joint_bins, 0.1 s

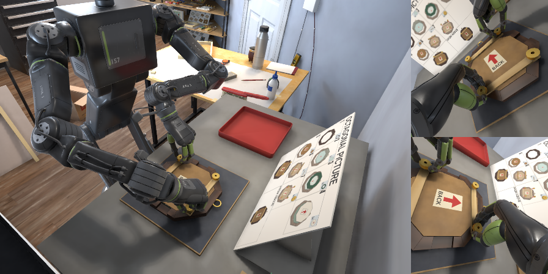R joints 59 27 -45 55 82 -77 -61, 598 -182 53, 0 0 -100, 27 96 0, 15, tips 16 31 124, 25 61 126, 6 62 125, -10 42 56, -22 42 51. L joints 61 8 -83 103 24 -100 89, 434 -61 54, 0 -1 -100, -100 -6 0, 16, tips 15 -31 124, 24 -63 125, 6 -62 125, -10 -42 56, -22 -42 51. Torso joints 462. Base. Camera 876 -457 632, -50 59 -64, 75 67 4

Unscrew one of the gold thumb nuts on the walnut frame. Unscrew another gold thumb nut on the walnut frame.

136 120 126 108 130 117 103 2 128 128 128 128 128 128 128 128 128 128 128 128 128 128 128 125 121 131 120 125 115 141 4 128 128 128 128 128 128 128 128 128 128 128 128 128 128 128 128 128 128 128
